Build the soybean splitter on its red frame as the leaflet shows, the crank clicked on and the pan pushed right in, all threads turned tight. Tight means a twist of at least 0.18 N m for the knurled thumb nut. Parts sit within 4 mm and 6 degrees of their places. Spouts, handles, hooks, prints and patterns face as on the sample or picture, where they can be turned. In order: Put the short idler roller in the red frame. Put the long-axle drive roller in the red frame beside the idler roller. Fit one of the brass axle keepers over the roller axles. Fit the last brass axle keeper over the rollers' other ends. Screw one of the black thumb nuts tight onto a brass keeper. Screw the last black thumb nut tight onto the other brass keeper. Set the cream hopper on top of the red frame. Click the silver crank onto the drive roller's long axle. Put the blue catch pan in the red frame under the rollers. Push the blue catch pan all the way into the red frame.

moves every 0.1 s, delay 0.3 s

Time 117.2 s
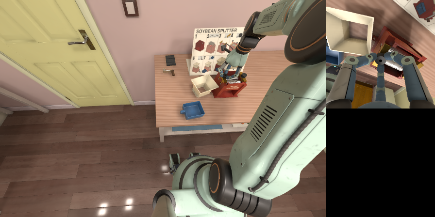C562 R590619366500600498600500496021t500482646i516508646m484510645e566521292

R500498499500555499500
R500498500500554499500
R500499500500554499500
R500499499500551499500
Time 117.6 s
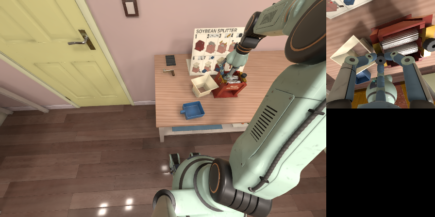C562 R590619366499600499564499423021t500482646i516509646m484510646e566521292

R499498500500531500500
R500498500500511500500
hold
Rt500519490i475487484m523485485
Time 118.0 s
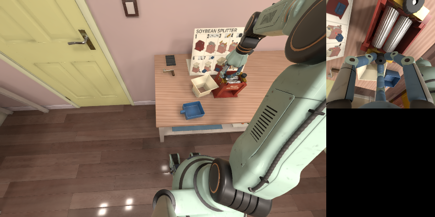C562 R590619366500600499493499400021t500482646i516509646m484509646e566520291

Rt500515492i480490488m518488489
hold
R499498499
R499497499
hold
Rt500518491i477488486m521487487
Rt500520489i475487483m523485484
